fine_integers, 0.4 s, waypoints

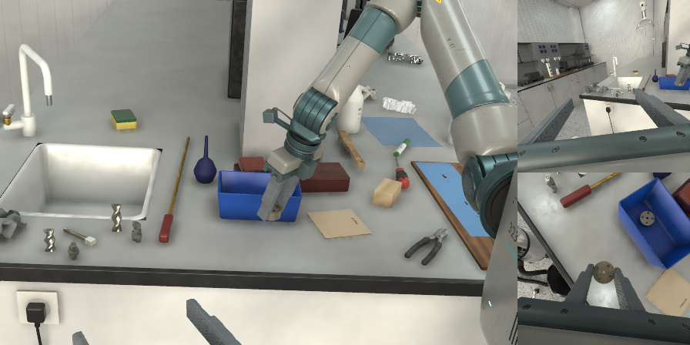R 430 -487 108, 23 -21 -95, -68 -73 0, 42. L 634 100 265, 48 -87 -7, -88 -48 0, 128. Camera 558 683 752, -7 -90 -43, -100 4 7
43018,-48664,10753,27828,-11024,4543,4234,63434,9961,26477,16322,-9713,15237,12800

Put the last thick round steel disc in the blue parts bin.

41765,-64047,12050,27059,-12072,4811,3246,63413,9892,26502,16324,-9714,15252,12800
